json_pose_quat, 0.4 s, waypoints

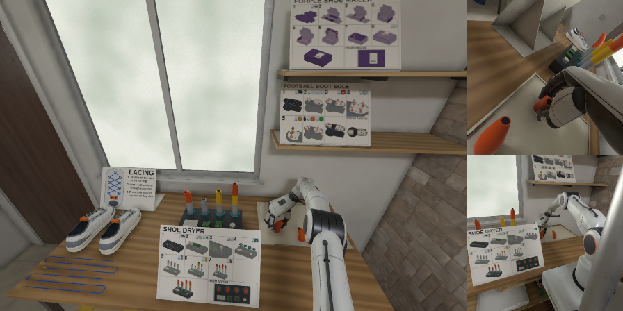R 729 -34 43, 0 0 -100, -23 97 0, 28, tips 22 41 177, 34 89 178, 9 91 178, -14 57 92, -30 56 83. Base. Camera 34 163 853, 88 7 -46, 8 -100 0
{"arm": {"position": [0.729, -0.034, 0.043], "rotation": [0.000, 0.117, -0.993, 0.002], "gripper": 0.028, "thumb": [0.022, 0.041, 0.177], "index": [0.034, 0.089, 0.178], "middle": [0.009, 0.091, 0.178], "ring": [-0.014, 0.057, 0.092], "little": [-0.030, 0.056, 0.083]}, "base": [0.000, 0.000, 0.000]}

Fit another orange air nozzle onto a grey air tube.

{"arm": {"position": [0.721, -0.020, 0.098], "gripper": 0.013, "thumb": [0.023, 0.053, 0.174], "index": [0.033, 0.083, 0.176], "middle": [0.008, 0.082, 0.176], "ring": [-0.014, 0.058, 0.085], "little": [-0.029, 0.057, 0.078]}}
